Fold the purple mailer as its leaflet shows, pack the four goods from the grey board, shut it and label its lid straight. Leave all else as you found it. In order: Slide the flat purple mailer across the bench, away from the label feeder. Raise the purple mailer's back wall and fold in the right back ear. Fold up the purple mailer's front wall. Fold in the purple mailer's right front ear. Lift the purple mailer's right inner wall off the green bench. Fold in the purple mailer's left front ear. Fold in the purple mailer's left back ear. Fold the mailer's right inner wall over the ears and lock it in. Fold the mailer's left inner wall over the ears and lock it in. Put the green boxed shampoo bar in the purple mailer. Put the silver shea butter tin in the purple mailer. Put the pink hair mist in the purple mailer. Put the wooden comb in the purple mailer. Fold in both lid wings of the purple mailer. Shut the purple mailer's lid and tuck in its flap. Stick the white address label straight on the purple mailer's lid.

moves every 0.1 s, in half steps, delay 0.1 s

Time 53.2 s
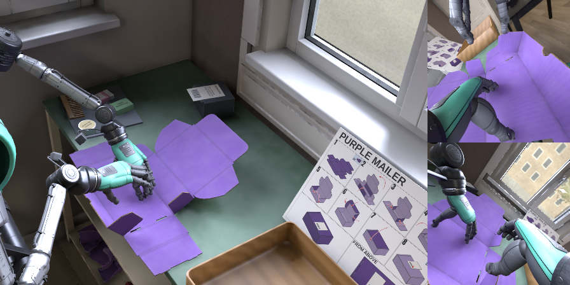C538 R458757521532591525571459557070t516504625i521589625m504590625r488590622l472592608e420731409 L455787553503600499431503572096t516511622i521394624m504395626r487393622l472396602e368698590

Lm501510502
hold
R501500502
Lm501509502
hold
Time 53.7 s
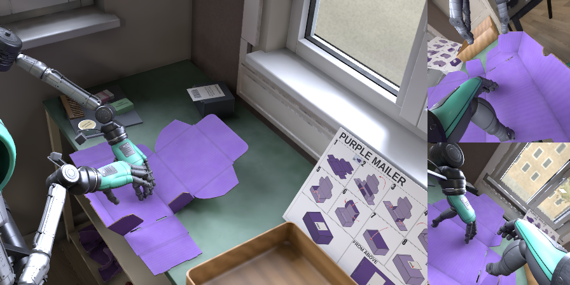C538 R458757521532591525572459557070t515504625i521589625m504590625r488590622l472592608e420731409 L455787553503600499430503572096t516511622i521394624m504395626r487393622l472396602e368698590

hold
Lm501508502
hold
Lm501508501
hold
Lm501507501
Lm501507502
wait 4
Lm501507503
hold
hold
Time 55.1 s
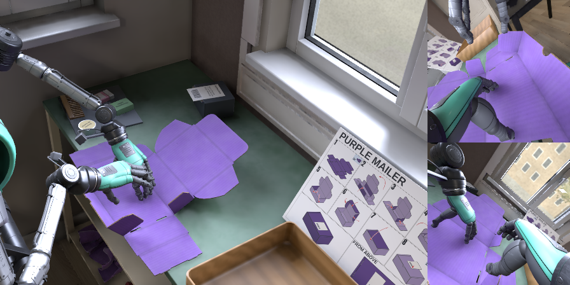C538 R458757521532591525571459557070t515504625i521589625m504590625r488590622l472592608e420731409 L455787553502600499430502572096t516511622i521394624m504394625r487393622l472396602e368698591

Lm501506502
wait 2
Lt502497501
hold
Lm501505502
hold
R503502495
R516502463500504500500e507480465
